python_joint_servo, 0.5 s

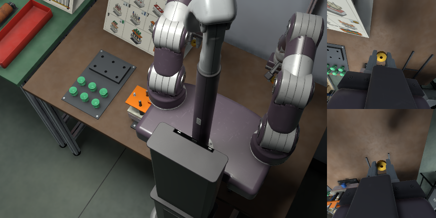R joints -16 23 35 100 0 22 16, 396 -89 219, -1 0 -100, 0 -100 0, 27. L joints 13 20 38 100 1 22 -13, 394 264 222, 0 -1 -100, 1 -100 1, 27. Torso joints 917. Base. Camera -511 -185 1573, 38 26 -89, 52 -85 -3
right.servo_j([-0.287, 0.406, 0.610, 1.738, 0.001, 0.393, 0.281])
right.gripper.move(0.027)
left.servo_j([0.224, 0.347, 0.665, 1.744, 0.012, 0.386, -0.229])
left.gripper.move(0.027)
torso.move(0.917)
base.move(0.000, 0.000, 0.000)

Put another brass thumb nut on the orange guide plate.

right.servo_j([-0.288, 0.404, 0.611, 1.739, -0.001, 0.392, 0.284])
right.gripper.move(0.000)
left.servo_j([0.244, 0.318, 0.661, 1.769, -0.002, 0.400, -0.237])
left.gripper.move(0.000)
